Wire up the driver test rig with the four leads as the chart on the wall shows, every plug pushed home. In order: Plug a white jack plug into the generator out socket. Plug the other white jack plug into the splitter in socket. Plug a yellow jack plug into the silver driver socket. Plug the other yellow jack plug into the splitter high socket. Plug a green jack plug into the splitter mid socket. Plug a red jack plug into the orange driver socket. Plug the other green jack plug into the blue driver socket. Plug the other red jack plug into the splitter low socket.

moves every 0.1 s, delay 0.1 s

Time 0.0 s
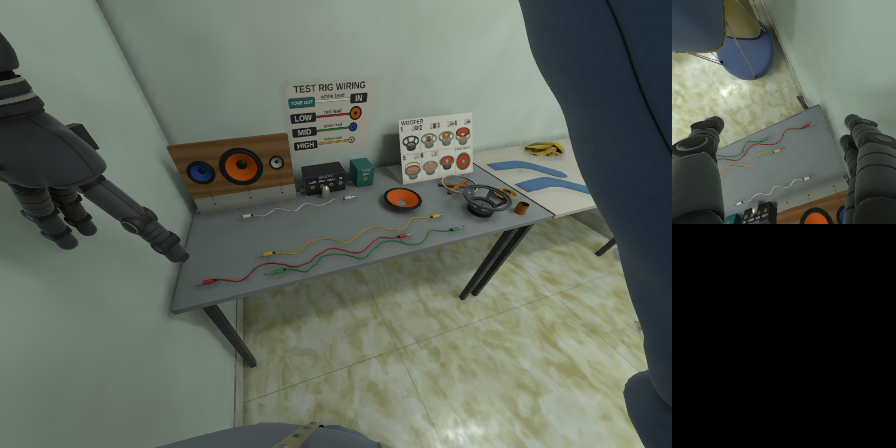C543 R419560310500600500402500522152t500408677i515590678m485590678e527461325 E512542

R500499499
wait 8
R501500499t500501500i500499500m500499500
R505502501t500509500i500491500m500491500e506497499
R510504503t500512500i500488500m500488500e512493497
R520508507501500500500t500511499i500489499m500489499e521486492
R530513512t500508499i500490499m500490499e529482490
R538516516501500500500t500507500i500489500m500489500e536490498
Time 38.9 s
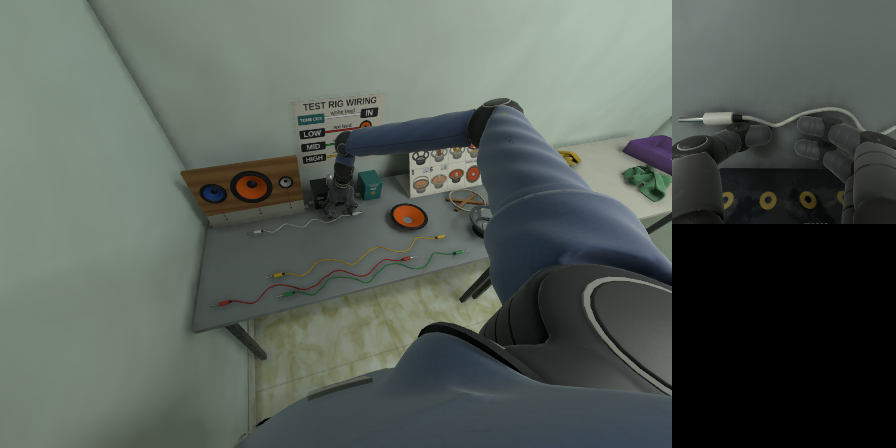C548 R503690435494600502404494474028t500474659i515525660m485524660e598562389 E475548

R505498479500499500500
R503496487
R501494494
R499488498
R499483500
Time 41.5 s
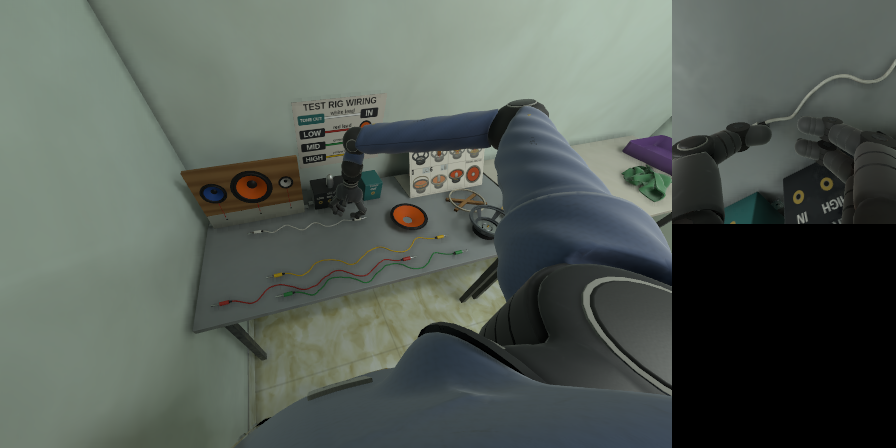C548 R511683430497600505408496540028t500474659i515525660m485524660e607561385 E475548

R507499499500518500500
R507499499500517500500
R506499499499517500500e500501500
R506499498499518499500
R506498499500518499500
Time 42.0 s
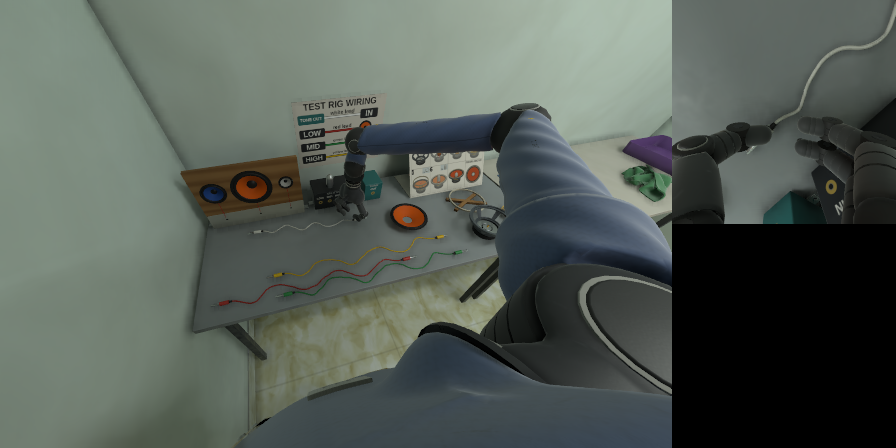C548 R515683430500600504426497568028t500474659i515525660m485524660e609562384 E475548

R506498499500518500500
R506499498500518500500
R506499498500518500500
R506499499499518500500
R507499499499517499500
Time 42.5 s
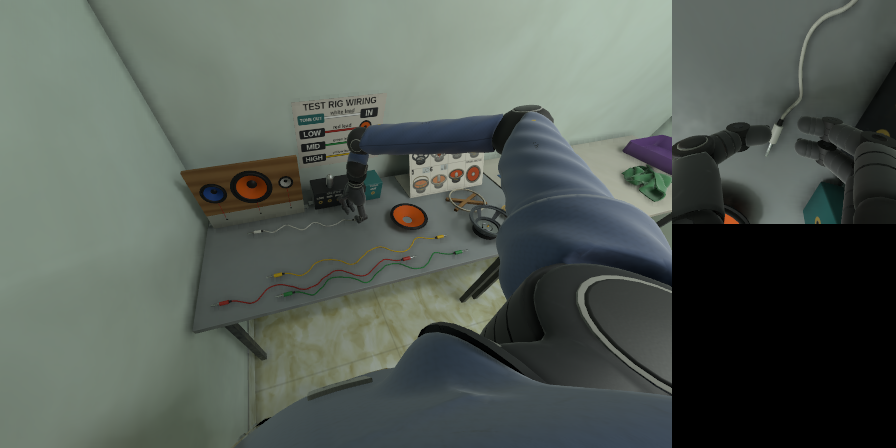C548 R519683430501600504456497590028t500474659i515525660m485524660e611563383 E475548

R506499498500516499500e500500500
R504499498500514500500
R503498499500510500500
R503499499500506500500
hold
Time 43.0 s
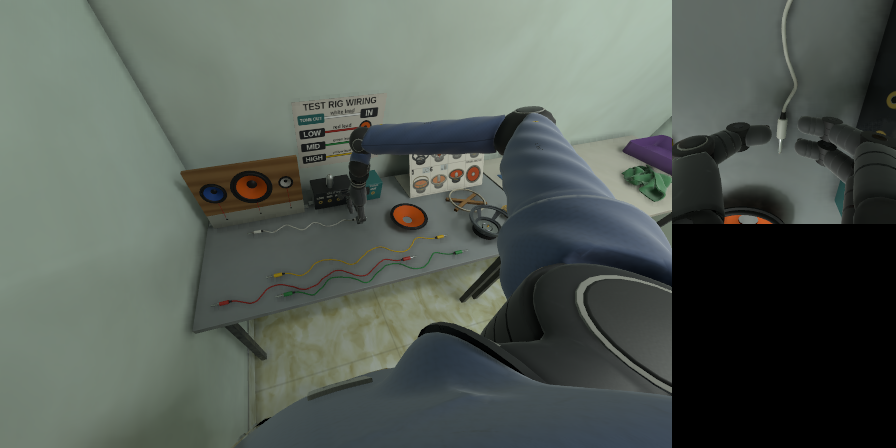C548 R522683429503600503476498597028t500474659i515525660m485524660e612564383 E475548

hold
hold
hold
R498501498500497500500
R497504497500495500500
R496507496500494499500
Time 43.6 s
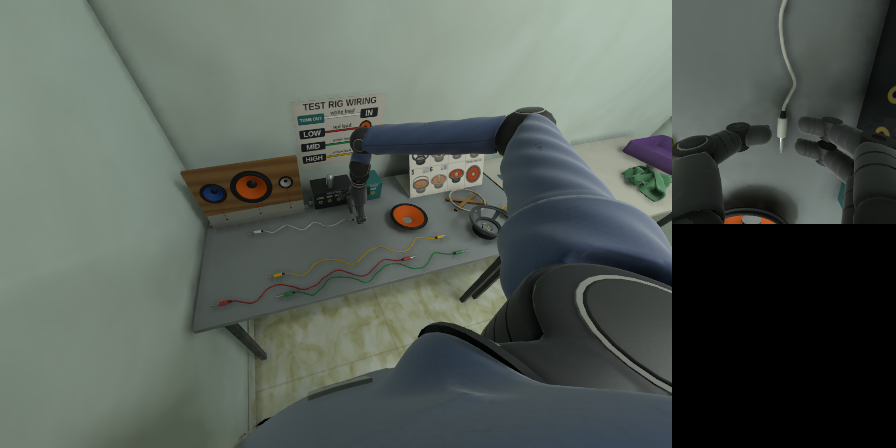C548 R521684429503600503475498597028t500474659i515525660m485524660e611564383 E475548

R496509496500493499500
R497509497
R499508499
R500506499
R500505499
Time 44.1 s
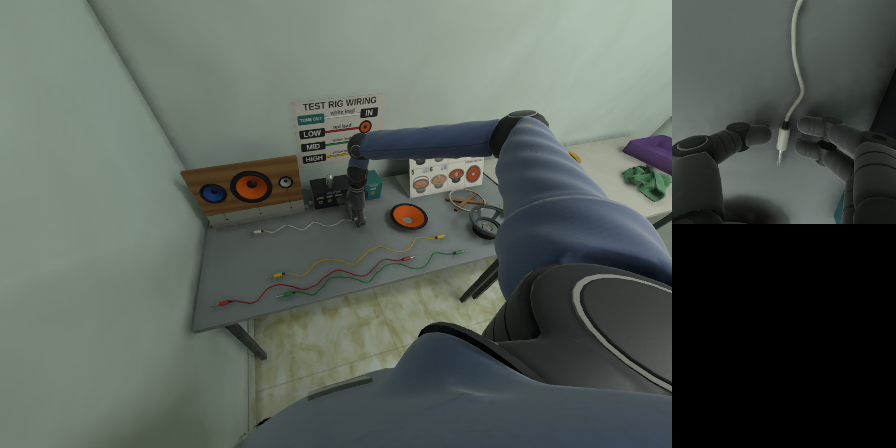C548 R521689428503600502468499595028t500474659i515525660m485524660e610567384 E475548

hold
R499499499
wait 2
Rt500505500i500495500m500495500
R499500499
R499501499t500505500m500495500
